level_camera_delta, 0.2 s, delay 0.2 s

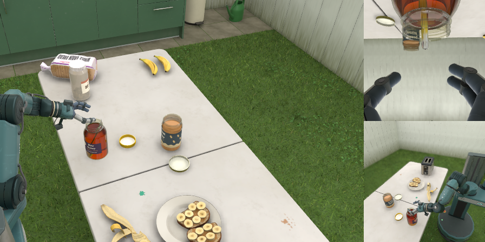R -292 937 1115, 81 43 40, -45 3 89, 62, tips 0 -39 117, 10 38 117, -10 37 117. Camera 1901, 4 65 76, 100 -7 0

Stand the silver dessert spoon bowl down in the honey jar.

R452461477494501514499t500500500i500501500m500501500
